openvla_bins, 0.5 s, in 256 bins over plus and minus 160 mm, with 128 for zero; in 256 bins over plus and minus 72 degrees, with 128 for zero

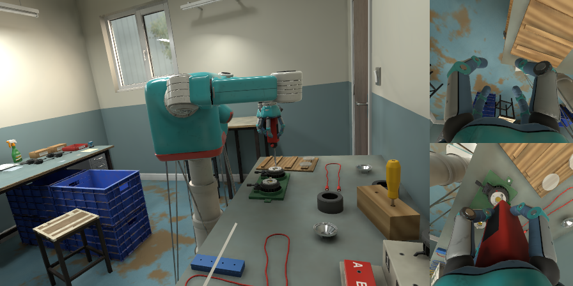R 247 -36 1134, 14 97 20, 86 -2 -51, 35, tips 0 -24 122, 28 0 122, 0 25 122, -20 0 121. L 282 -70 1473, 12 97 22, 56 12 -82, 64, tips 0 39 123, 39 0 123, 0 -38 123, -39 0 123. Base. Camera 453, -13 -97 -23

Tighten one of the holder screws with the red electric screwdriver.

128 128 128 128 128 128 40 128 128 128 128 128 128 128 128 128 128 128 128 128 128 128 128 128 128 130 128 128 128 128 128 128 128 128 128 128 128 128 128 128 128
